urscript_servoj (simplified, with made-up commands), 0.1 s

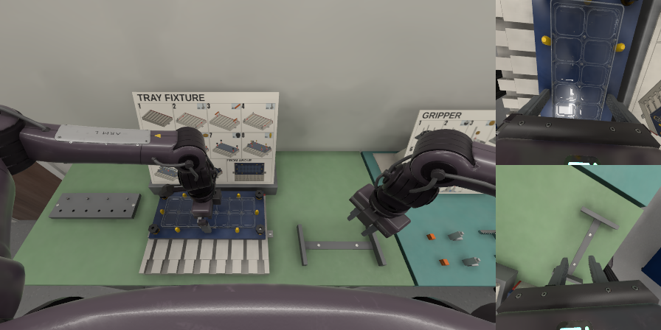R joints 113 79 -127 133 -76 -7 21, 320 -301 136, 0 0 -100, -86 -52 0, 38. L joints 88 35 -111 112 -70 -10 75, 385 119 72, 0 0 -100, 100 -1 0, 110. Torso joints 823. Base. Head 0 54. Camera 128 -1 674, 58 0 -81, 0 -100 0
right: servoj([1.9685, 1.3788, -2.2209, 2.3192, -1.3255, -0.1201, 0.3595])
right: rq_move(166)
left: servoj([1.5291, 0.6092, -1.9355, 1.9556, -1.2205, -0.1742, 1.3132])
left: rq_move(0)
set_torso([0.823])
set_base([0.000, 0.000, 0.0000])
set_head([0.0000, 0.9425])

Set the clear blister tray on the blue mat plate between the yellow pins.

right: servoj([1.9688, 1.3787, -2.2208, 2.3208, -1.3258, -0.1208, 0.3613])
left: servoj([1.5887, 0.6591, -1.8967, 2.0207, -1.2786, -0.1226, 1.3331])
set_base([0.000, 0.000, 0.0001])
